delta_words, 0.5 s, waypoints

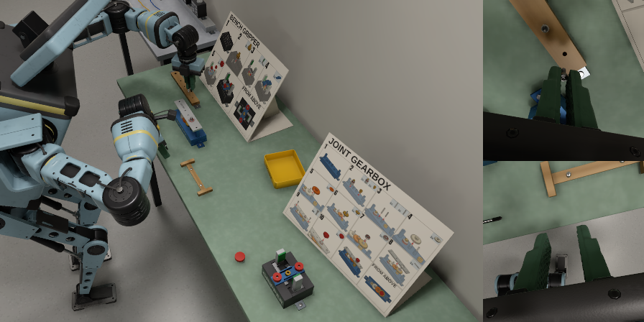R -250 1073 1031, 26 96 12, 45 -1 -89, 29. L -195 1108 1405, 0 100 0, 94 0 -33, 7. Base. Camera 1184, 0 74 68, 100 0 0

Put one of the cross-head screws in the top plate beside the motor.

R right 0 L left 32 up 34 near 77 tipaway 1 ccw 26 close 7 B500500500
